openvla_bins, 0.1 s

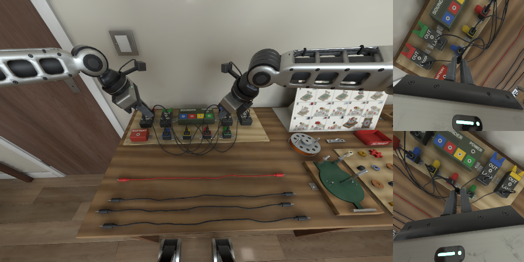R 95 -63 476, -25 35 90, 69 -60 42, 11. L -171 -66 473, 37 47 80, 40 70 -59, 10. Base. Head 0 47. Camera 466, 0 -68 -73

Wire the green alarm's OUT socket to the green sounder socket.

123 115 142 135 123 144 1 131 112 143 131 138 113 1 128 128 128 128 128
